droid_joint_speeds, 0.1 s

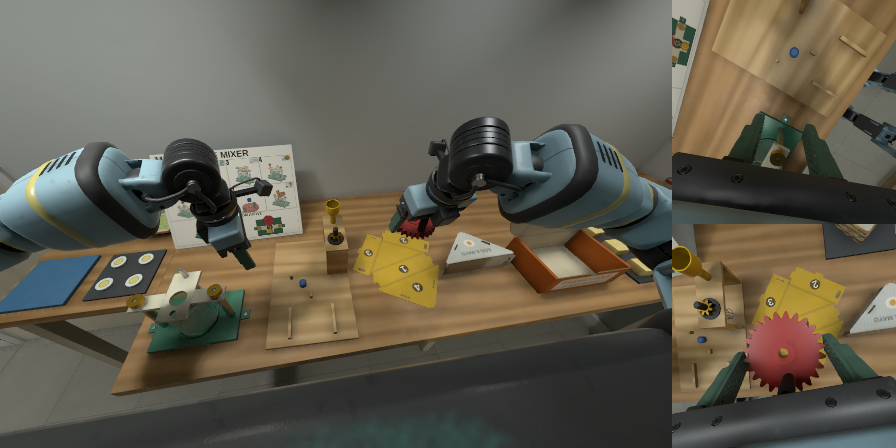R joints 87 55 -67 127 -108 95 61, 421 -229 250, 37 3 -93, 12 -99 1, 89. L joints 95 38 -82 111 -93 91 -2, 419 133 208, 6 -8 -99, -96 -27 -4, 46. Torso joints 514. Base. Head -8 44. Camera 99 -12 582, 71 -10 -70, -14 -99 0

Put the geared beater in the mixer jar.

[0.00, 0.00, 0.00, 0.01, 0.00, 0.00, 0.00, 0.29, -0.01, -0.51, 0.05, -0.38, -0.18, -0.12, 0.84, 0.58, 0.000, 0.000, 0.000, 0.00, 0.00, 0.00]
